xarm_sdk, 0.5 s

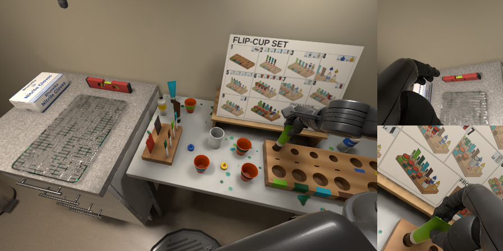R 312 -459 156, 5 -2 -100, 85 -52 6, 6, tips 15 37 124, 24 58 125, 7 58 125, -10 42 56, -22 42 51. L 582 91 513, 0 0 -100, -100 0 0, 96, tips 15 12 123, 21 -106 124, 4 -106 125, -13 -107 122, -28 -104 102. Base. Head -17 50. Camera 69 -25 619, 61 -19 -77, -29 -96 0
right.set_servo_cartesian([311.9, -458.6, 155.6, 176.8, -0.3, 58.8])
right.set_gripper_position(55)
right.move_thumb(15.1, 36.8, 123.7)
right.move_index(24.1, 57.7, 125.3)
right.move_middle(6.8, 58.2, 124.7)
right.move_ring(-10.0, 42.0, 56.1)
right.move_little(-22.0, 41.5, 50.8)
left.set_servo_cartesian([581.7, 91.5, 513.3, 180.0, 0.0, -90.0])
left.set_gripper_position(850)
left.move_thumb(15.1, 12.0, 123.1)
left.move_index(21.1, -105.6, 124.2)
left.move_middle(4.0, -106.2, 125.3)
left.move_ring(-12.5, -106.9, 121.5)
left.move_little(-28.1, -104.4, 102.2)
base.move(0.0, 0.0, 0.0)
head.move(-17.1, 49.9)

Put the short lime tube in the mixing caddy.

right.set_servo_cartesian([311.7, -457.8, 154.4, 176.8, -0.3, 58.8])
right.set_gripper_position(0)
right.move_thumb(18.1, 57.7, 115.7)
right.move_index(21.5, 46.3, 120.5)
right.move_middle(5.8, 47.7, 119.8)
right.move_ring(-10.1, 42.6, 56.0)
right.move_little(-21.7, 41.5, 50.7)
left.set_servo_cartesian([581.6, 91.6, 513.3, 179.9, 0.0, -90.0])
base.move(0.0, 0.1, 0.0)
head.move(-17.0, 49.9)
